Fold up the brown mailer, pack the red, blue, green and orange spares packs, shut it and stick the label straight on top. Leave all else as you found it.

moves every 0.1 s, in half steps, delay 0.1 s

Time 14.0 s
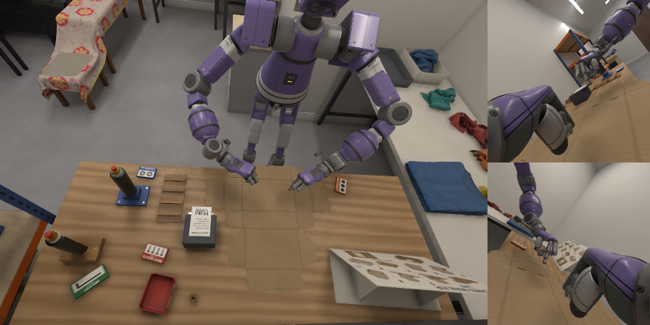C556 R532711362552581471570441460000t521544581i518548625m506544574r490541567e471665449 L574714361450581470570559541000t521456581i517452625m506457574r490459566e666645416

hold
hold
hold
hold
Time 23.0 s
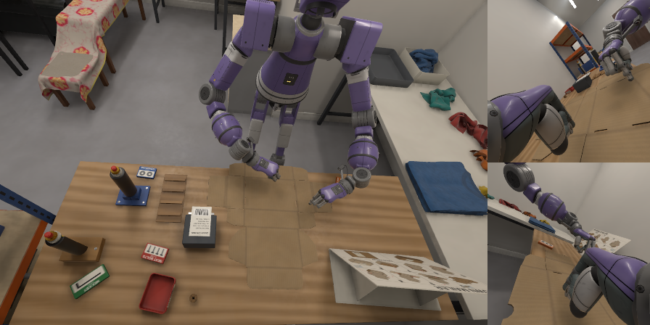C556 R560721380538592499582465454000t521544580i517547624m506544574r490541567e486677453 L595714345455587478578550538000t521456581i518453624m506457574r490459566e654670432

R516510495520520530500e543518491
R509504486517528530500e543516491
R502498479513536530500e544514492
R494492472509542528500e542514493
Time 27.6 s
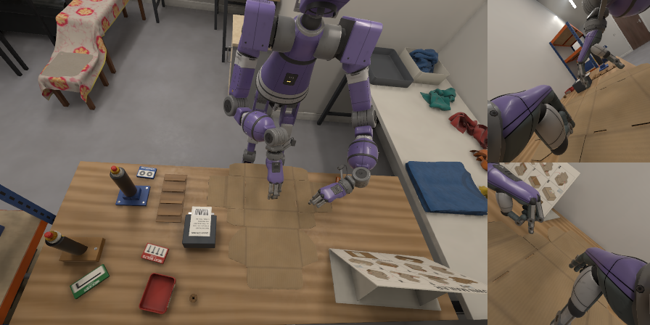C556 R553711364500600500511500401096t515488623i521605624m504606626r488607622e510684448 L593715348454586477577551538000t521456581i518453624m506457574r490459566e655672434

L435526583496494511500e501530572
L435528583496494511500e491532572
L441546569494496509500e471534561
L449562553
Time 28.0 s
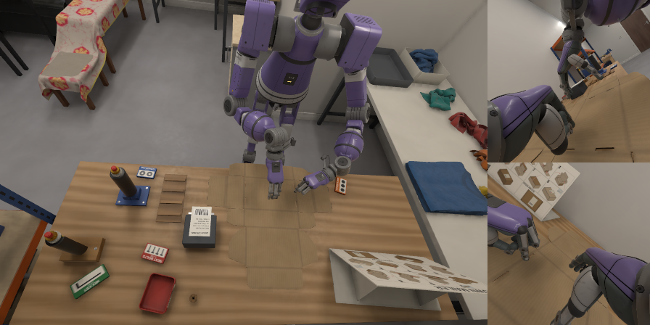C556 R553711364500600500511500401096t515488623i521605624m504606626r488607622e510684448 L579722364450582473572557539000t521456581i518453624m506457574r490459566e653678449

L470556530498500504500
L488540511
L498522501500500500500
hold
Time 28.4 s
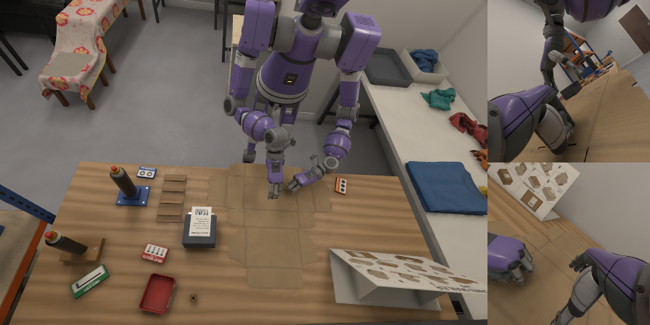C556 R553711364500600500511500401096t515488623i521605624m504606626r488607622e510684448 L575730368448580471570559539000t521456581i518452625m506457574r490459566e646682452

L505508504i499500500
L509508506
L512508509
L513506510
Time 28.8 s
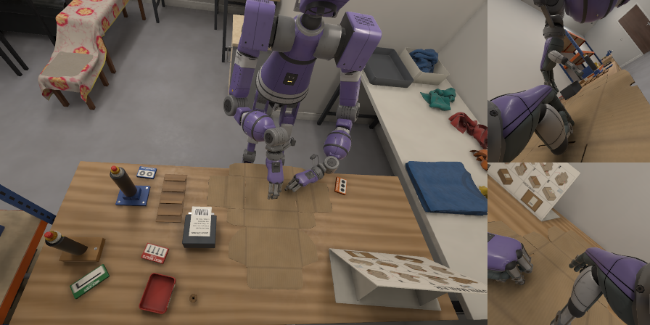C556 R553712364500600500511500401096t515488623i521605624m504606626r488607622e510684449 L576730369448581472571559539000t521456581i516447626m506457574r490459566e647682453

L514506509
L514506509
L514506509i501507498
L513504510
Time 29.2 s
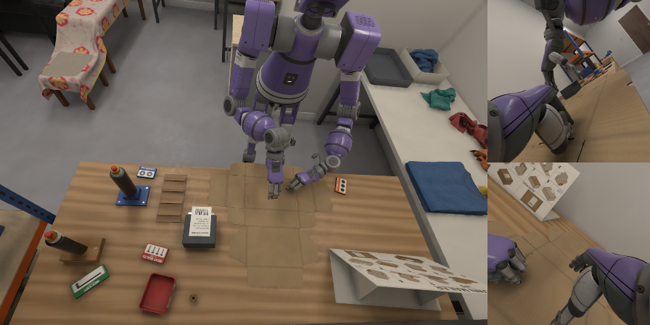C556 R553711364500600500511500401096t515488623i521605624m504606626r488607622e510684449 L579731371448581471571559539000t521456581i516446626m506457574r490459566e648682455

Li501508497
L505504504i501509497
hold
hold
L503506500i501509497
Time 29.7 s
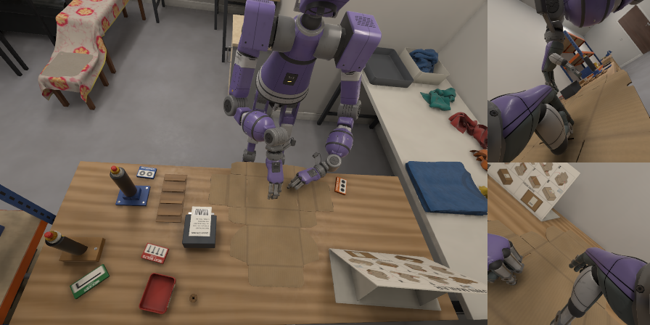C556 R553711364500600500511500401096t515488623i521605624m504606626r488607622e510684449 L580730372448580471571559539000t521456581i516448626m506457574r490459566e649682456

hold
Li502510497
Li502510496
Li502512496
Li502512495
Li502514495
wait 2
Li502512495
hold
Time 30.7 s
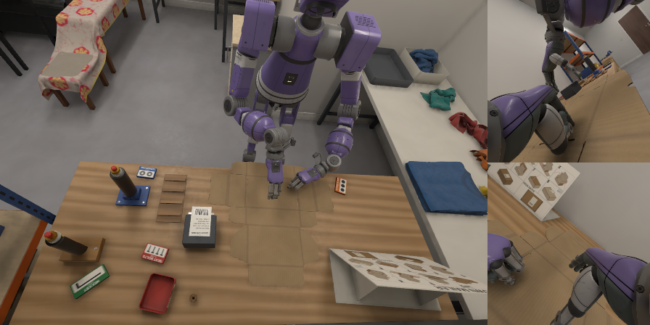C556 R553711364500600500511500401096t515488623i521605624m504606626r488607622e510684449 L579730372448580471570559539000t521456581i517452625m506457574r490459566e649682456

hold
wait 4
L509508506
L514508509
L516508511
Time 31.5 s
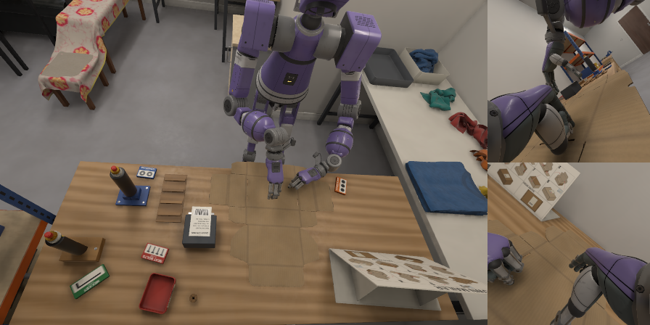C556 R553711364500600500511500401096t515488623i521605624m504606626r488607622e510684449 L580730372448580471570559539000t521456581i517453624m506457574r490459566e650681457

L516510511
hold
hold
hold
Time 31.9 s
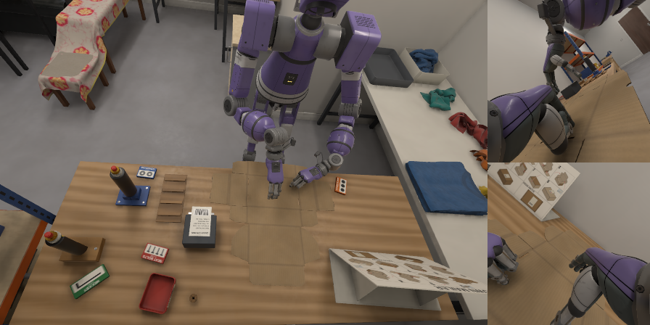C556 R553711364500600500511500401096t515488623i521605624m504606626r488607622e510684449 L582730373448580471570560539000t521456581i517452624m506457574r490459566e651681458

hold
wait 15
L504504499
L513476488502500496500
L523448470504498495500
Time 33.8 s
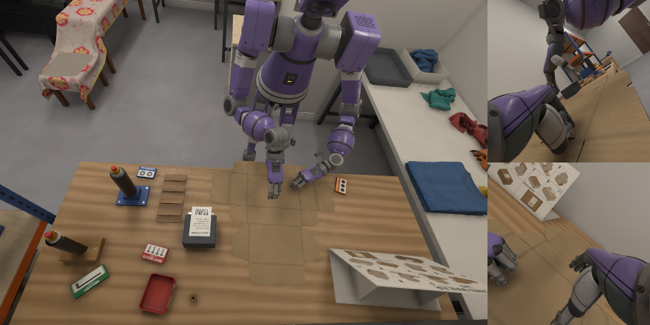C556 R553712364500600500511500401096t515488623i521605624m504606626r488607622e510684449 L583729373449581472571558539000t521456581i518459622m506457574r490459566e652680457

L534444445504498495500i500502499
L546462428502496493500i499497502
L553474418504496492500i499496502e515474436
L556480418505496494500i499496502e509474436
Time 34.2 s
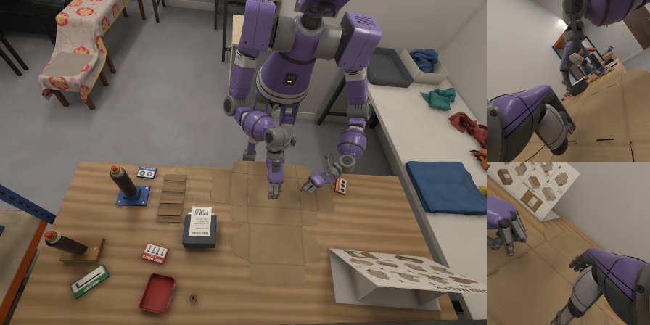C556 R553711364500600500511500401096t515488623i521605624m504606626r488607622e510684448 L592720359453584473573554542000t521456581i518456623m506457574r490459566e658675447

L562490419502496496500i500498501
L565504427500494500500i500498501
L568514427498494501500i500498501
L567516433497494502500i499498501
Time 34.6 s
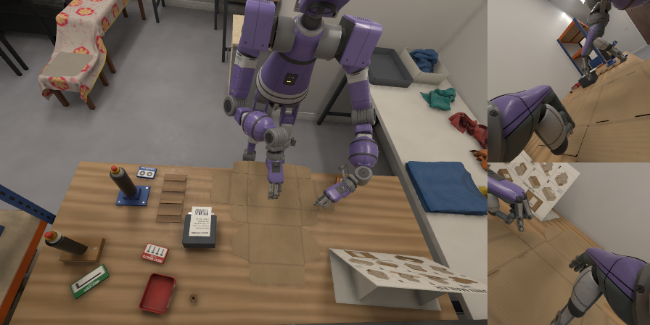C556 R553711364500600500511500401096t515488623i521605624m504606626r488607622e510684448 L606719343455585472572553545000t521456581i518454624m506457574r490459566e655672434

L542512459
L515506486
hold
hold
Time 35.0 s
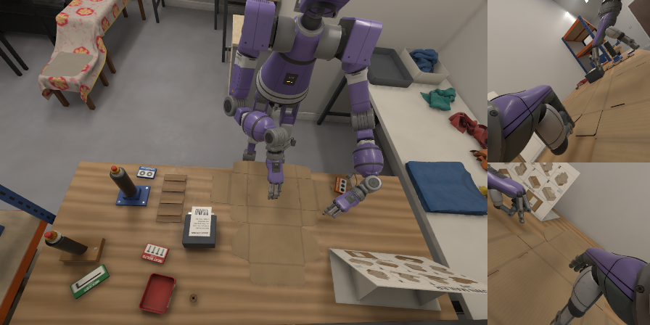C556 R553711364500600500511500401096t515488623i521605624m504606626r488607622e510684448 L611721337455584470570554546000t521456581i517453624m506457574r490459566e652670429

hold
hold
hold
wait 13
R501532502500496500500e480496500 L501532502
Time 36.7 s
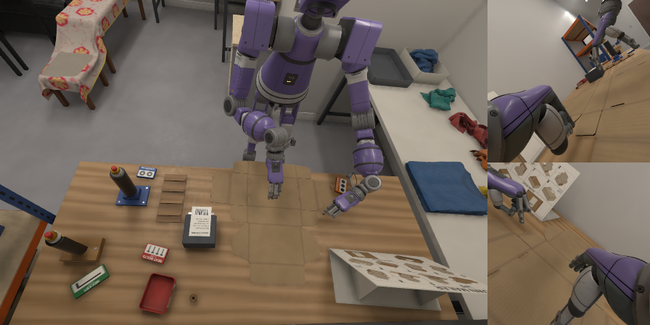C556 R553711364500600500511500401096t515488623i521605624m504606626r488607622e510684448 L611721337455584470571554546000t521456581i517453624m506457574r490459566e652670429

R505564504500492500500e472496506 L504560502
R504580505500492500500e481500512 L500550503
R504574505500492500500
R502556506
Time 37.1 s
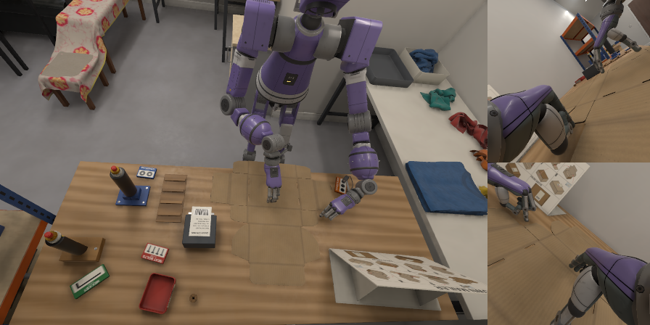C556 R554725365500600500516500401096t515488623i521605624m504606626r488607622e506683450 L612729337455584470570554546000t521456581i517453624m506457574r490459566e647671426

R502542509502498499500 L502502499
R502534509 L500512500
R500538510504500499500 L497520500
R500538510508500501500 L493516498
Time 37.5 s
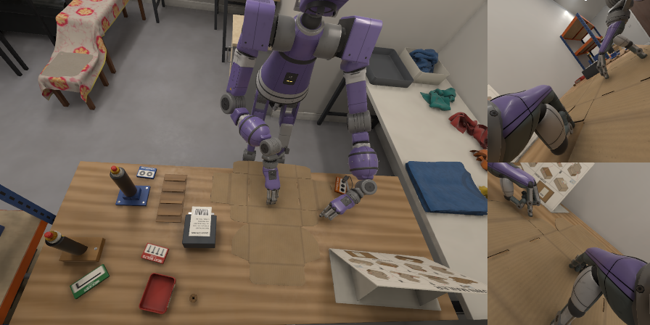C556 R555730365501600497517497402096t514487622i521605624m503606624r488607622e507684452 L611731338455584470570554546000t521456581i517453624m506457574r490459566e645671424

Rm502500502 L490510497
Rt502501501 L482510499
L477508500
Rm503500503 L482500499i500498501
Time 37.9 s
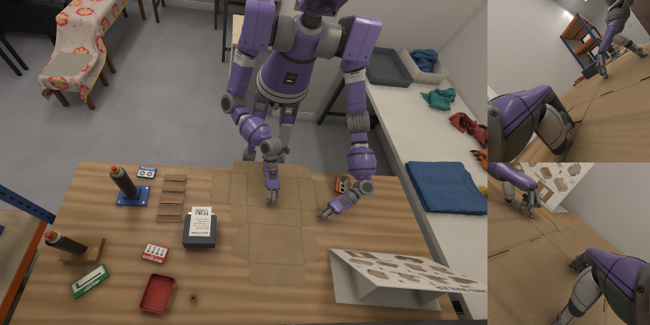C556 R555730365500600497517497401096t514488623i521605624m502607624r488607622e507684452 L609731338455584469570554546000t521456581i518455624m506457574r490459566e645671425

L484490499503502500500
Rm504500503 L483474500
Rt503502501 L482460499
L474456499i498490503
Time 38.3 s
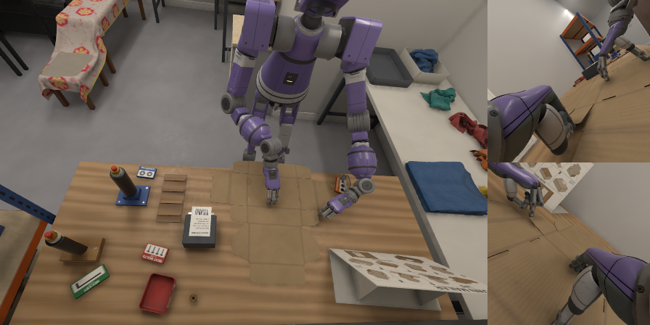C556 R555730365500600497516497401096t514487623i521605624m503606625r488607622e507684452 L608726338455584470571554546000t521456581i518459622m506457574r490459566e648672428

Rt504502501m504500503 L474464499i498489504
L504506499i498487505
Rm505500502 L536548498
L531552495i498489503
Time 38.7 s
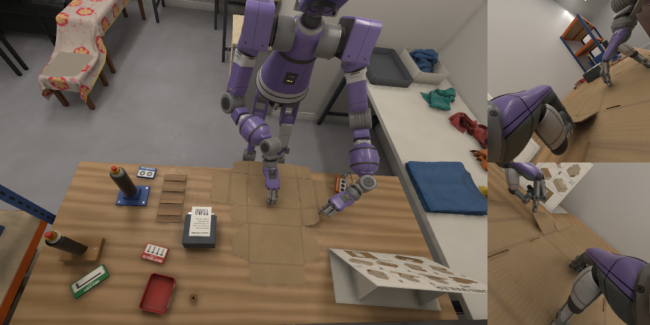C556 R554729366500600496516496401096t515488623i521605624m503607625r488607622e507684452 L609724338455584471571554546000t521456581i517453624m506457574r490459566e649672429

Rt503501500m504500502 L510534493i499496501
L492518496i500502499
R500538510 L482504499i500503499
L479486498i500502499e514504515
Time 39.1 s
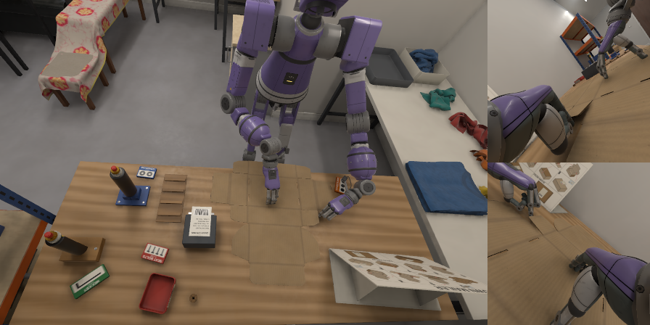C556 R554729365500600496516496401096t515487622i521605624m504606625r488607622e507684452 L609730338454584471571554546000t521456581i517453624m506457574r490459566e645672425

Rt503503501 L478472497
L463462497502500499500i500498501
Rt503504501 L447458499504502495500i500498501
L431462501506502491500
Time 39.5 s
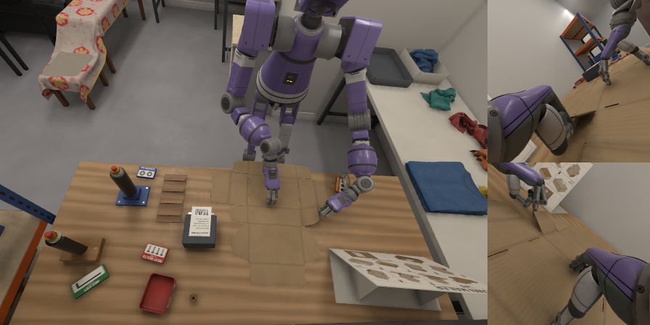C556 R554729365500600496516496401096t515487622i521605624m504606625r488607622e507684452 L604722338456585471571552546000t521457581i518457623m506457574r490459566e650672429

Rt503505501 L418474501509500488500i499495502
Rt503505501 L416486498511500484500i499494502
L422492496511500482500i499494502
L429514495513500480500
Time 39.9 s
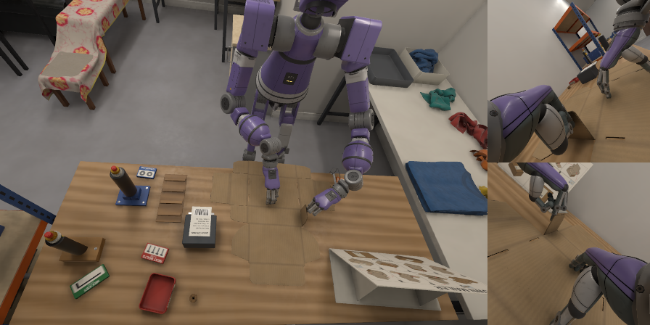C556 R554729366500600497516497401096t515488622i521605624m504607625r488607622e507684452 L587718339466591478577541549000t521456581i517452625m506457574r490459566e649670425

L439534495514500482500i499496501e468490464
Rm503500501 L449546495511500484500
L462546496508500487500i499499500
Rm503499501 L480530497
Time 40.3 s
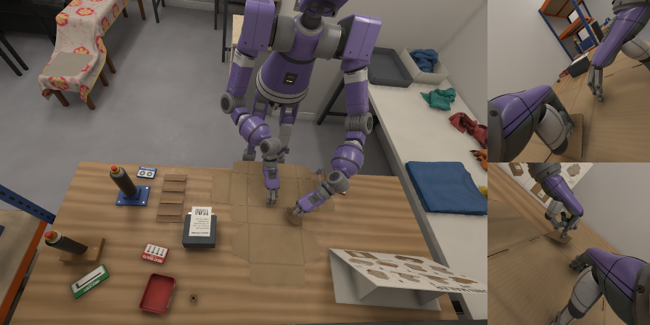C556 R554729366500600497516497401096t516488623i521605624m504607625r488607622e507684452 L576726339477596485581527552000t521456581i517452625m506457574r490459566e642669419

Rm503499502 L494512495503500498500
Rt502505501 L500506497502500499500i499496501
hold
Rm503498502
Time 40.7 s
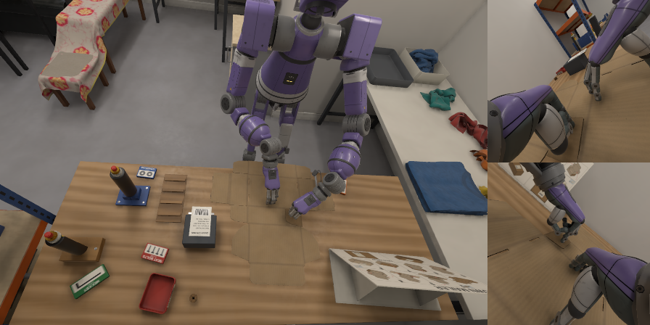C556 R554729366500600497516497401096t515488623i521605624m504608625r488607622e507684452 L575727339478597486581526552000t521456581i517453624m506457574r490459566e640669418

Li499495501
Rm502498503
hold
Rm502497503 Li499494502
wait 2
Rm503497502
Li499496501
Rm503496502
L500508497
Li499495501
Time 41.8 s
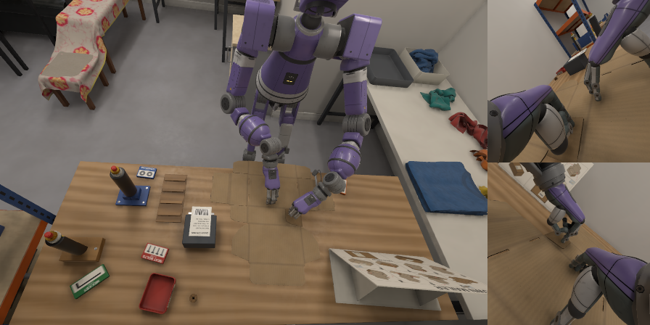C556 R554729366500600497517497401096t515488623i521605624m504607625r488607622e507684452 L576727339478597485581526552000t521456581i517451625m506457574r490459566e640669418

Li499494502
Li498493502
Li499497501
R500538507508498501500m503495503 L503496498
R502538509501498502500 L518458497501500502500i500499500
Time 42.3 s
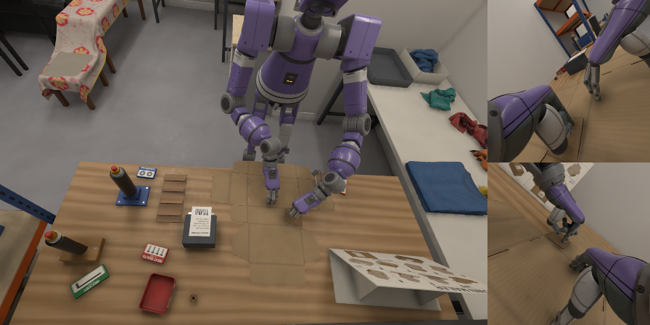C556 R554729366500600497517497401096t515488623i521605624m504607625r488607622e507684452 L576727339478597486581526552000t521456581i517450625m506457574r490459566e641669418

R500538510497500500500 L535422497500500503500
R501540512498500501500t502505501m503496502 L552410503498500504500i500499500
Rm503497501 L563426518i500499500
R498540511 L574444532498502504500
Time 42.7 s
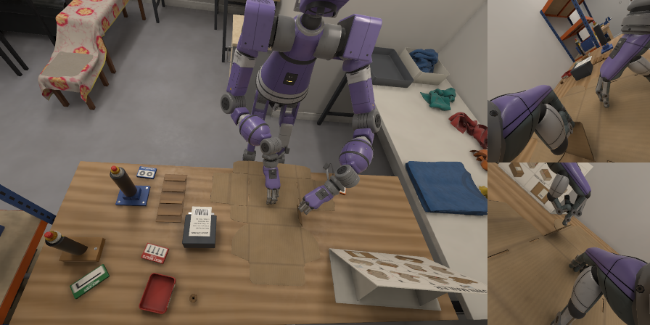C556 R555729366500600495517495402096t514487622i521605624m505606627r488607622e507685453 L586710341477596484581528552000t521456581i517453624m506457574r490459566e654664422

Rm502497500 L574466549498504507500i500498501
L565494571497510510500i500498501
Rm501497500 L553514585496516511500
Rt504505501m500497500 L546524593496518511500
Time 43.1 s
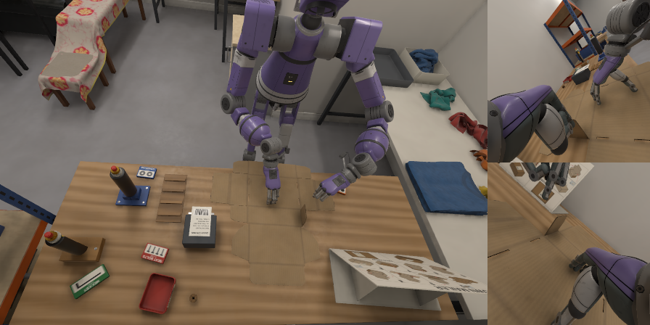C556 R555729366500600496517496402096t514488622i521605624m506606626r488607622e507685453 L599706355470594483582534546000t521456581i518452625m506457574r490459566e670661436

R497538510497500500500 L544526592496518511500
L545528594497518512500e539490579
Rt505505501m500496501 L541532589497516512500e526494575
L539548583495512514500e511506574
